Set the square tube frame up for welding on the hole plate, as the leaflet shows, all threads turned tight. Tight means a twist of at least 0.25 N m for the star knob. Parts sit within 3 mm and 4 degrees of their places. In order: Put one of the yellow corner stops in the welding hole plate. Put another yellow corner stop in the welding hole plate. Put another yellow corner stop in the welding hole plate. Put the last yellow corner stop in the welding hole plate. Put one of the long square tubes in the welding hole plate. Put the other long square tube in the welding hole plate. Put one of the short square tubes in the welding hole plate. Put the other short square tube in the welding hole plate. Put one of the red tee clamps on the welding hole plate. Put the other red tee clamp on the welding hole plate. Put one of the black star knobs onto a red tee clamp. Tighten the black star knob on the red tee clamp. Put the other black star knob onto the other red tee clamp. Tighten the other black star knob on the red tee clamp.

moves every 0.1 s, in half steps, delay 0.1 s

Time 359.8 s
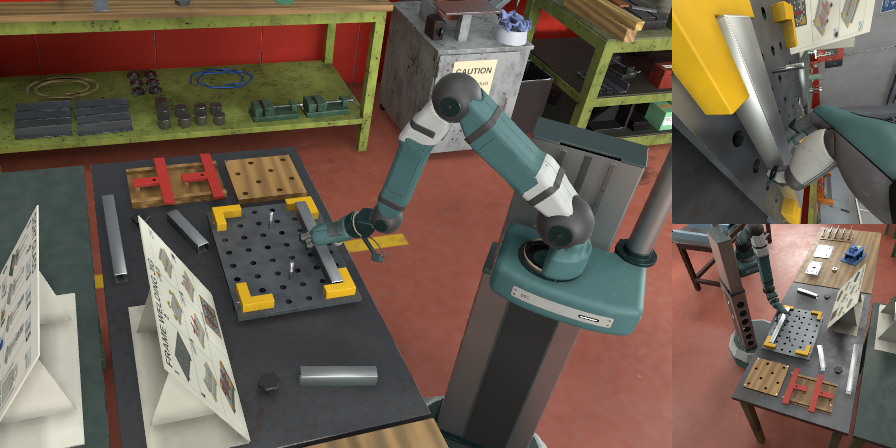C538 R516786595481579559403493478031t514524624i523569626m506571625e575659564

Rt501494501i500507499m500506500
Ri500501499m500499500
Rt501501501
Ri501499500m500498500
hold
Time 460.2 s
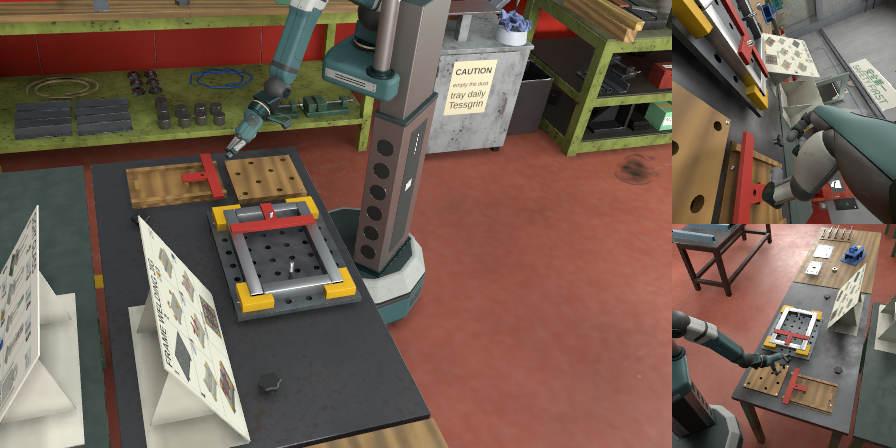C538 R445772669447583484483472406029t516516607i516578608m506544574e501660745

B546501496
B538501495
B530501497
B521501497
B512501497
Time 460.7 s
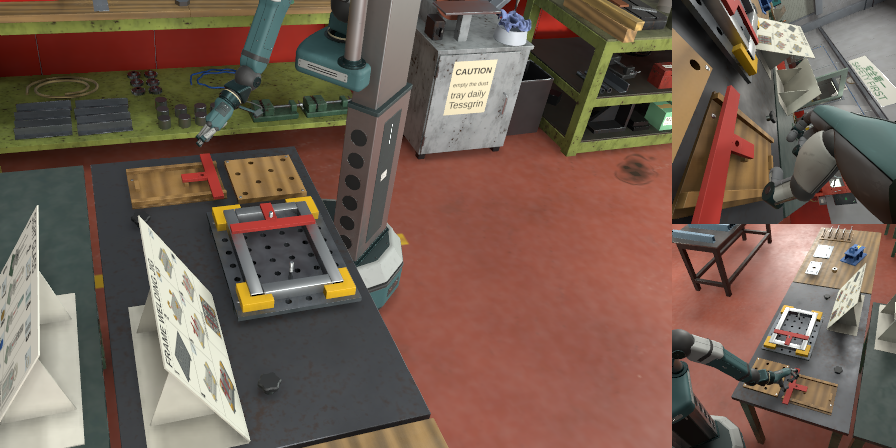C538 R427772680447583484483472406029t516516607i516578608m506544574e485660755

B507501501
B511501511
B524502524
R498502501 B537502534
B548503540
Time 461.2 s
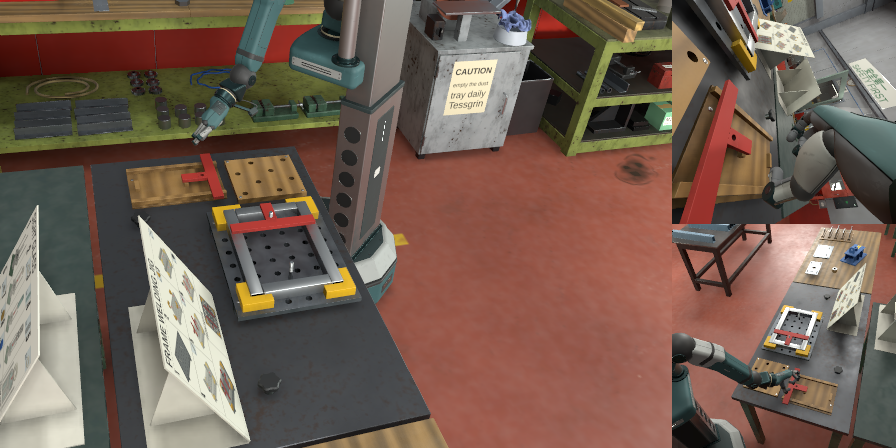C538 R427771678448583482488472405029t516516607i516578608m506544574e479660756

B556503547
R502498499 B562503552
B565503555
R500500500 B565504557
B561503554
